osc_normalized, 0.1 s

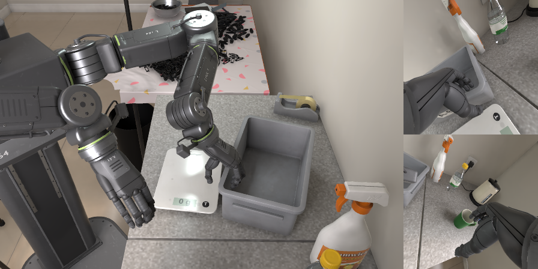R 471 70 227, -1 2 -100, 100 4 -1, 67, tips 13 -1 105, 18 78 106, 3 80 105, -10 80 102, -24 81 89. L 484 292 113, -1 -12 -99, -78 -62 8, 42, tips 13 -12 105, 18 -67 105, 3 -67 105, -11 -67 102, -23 -69 92. Camera 834 -103 737, -54 51 -67, 69 72 -1

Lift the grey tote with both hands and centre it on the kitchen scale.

[0.001, 0.132, -0.025, 0.049, 0.015, 0.059, -0.18, 0.000, 0.021, 0.001, 0.000, -0.029, 0.000, 0.000, -0.026, 0.000, 0.000, -0.028, 0.000, 0.006, -0.030, 0.002, 0.013, 0.041, 0.064, 0.000, 0.000, 0.000, -0.05, 0.000, 0.000, 0.000, 0.000, 0.000, 0.000, 0.000, 0.000, 0.000, 0.000, 0.000, 0.000, 0.000, 0.000, 0.000]
